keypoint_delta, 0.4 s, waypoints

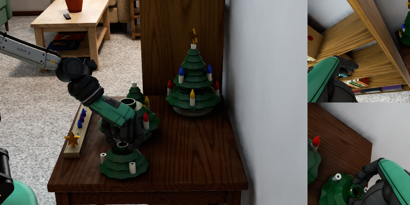R -91 541 940, 1 100 0, 99 -1 -16, 26, tips 15 26 124, 24 65 126, 6 68 124, -10 40 64, -21 39 58. L -219 283 1461, 0 100 0, -93 0 -36, 96, tips 15 12 123, 21 -106 124, 4 -106 125, -13 -107 122, -28 -104 102. Camera 605, -1 42 91, 100 3 0

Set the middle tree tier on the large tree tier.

R500491500514500497481501502t502522493i498483495m500493498r500500496l501501497 L500500499
